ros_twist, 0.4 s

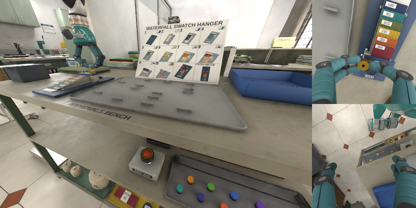R 286 -240 256, 0 -1 -100, 0 100 -1, 126, tips 0 -75 146, 12 74 147, -12 74 147. L 328 590 70, 0 -1 -100, -54 84 -1, 16, tips 0 18 128, 12 -15 130, -12 -15 130. Base. Camera 161 61 138, 66 60 -45, 67 -74 0

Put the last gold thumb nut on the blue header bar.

right_twist: {linear: {x: 0.000, y: 0.000, z: 0.000}, angular: {x: 0.00, y: 0.00, z: 0.00}}
right_gripper: {position: 0.126}
right_thumb: {thumb_x: 0.000, thumb_y: 0.000, thumb_z: 0.000}
right_index: {index_x: 0.000, index_y: 0.000, index_z: 0.000}
right_middle: {middle_x: 0.000, middle_y: 0.000, middle_z: 0.000}
left_twist: {linear: {x: -0.028, y: 0.162, z: -0.007}, angular: {x: 0.00, y: 0.01, z: 1.33}}
left_gripper: {position: 0.001}
left_thumb: {thumb_x: 0.000, thumb_y: 0.000, thumb_z: 0.000}
left_index: {index_x: 0.000, index_y: 0.000, index_z: 0.000}
left_middle: {middle_x: 0.000, middle_y: 0.000, middle_z: 0.000}
cmd_vel: {linear: {x: 0.000, y: 0.000}, angular: {z: 0.000}}
